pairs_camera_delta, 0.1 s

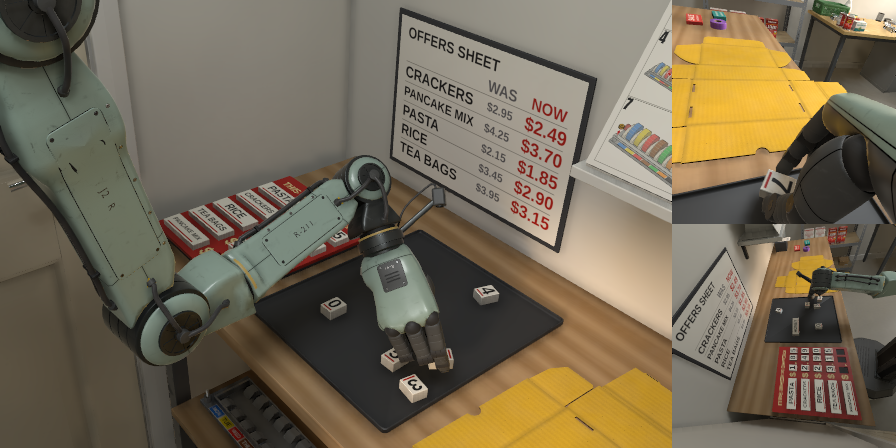R 145 181 1072, 38 78 49, 4 51 -86, 12, tips 19 33 149, 21 76 150, 8 52 86, -13 48 77. Camera 775, 2 -85 -53

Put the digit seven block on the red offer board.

position x=-7 y=-9 z=+7 rotation rx=+0.3 ry=-9.3 rz=-5.9 grip=-3 thumb thumb_x=+0 thumb_y=+2 thumb_z=+0 index index_x=+0 index_y=-2 index_z=-1 middle middle_x=+0 middle_y=+0 middle_z=+0 ring ring_x=+0 ring_y=+0 ring_z=+0
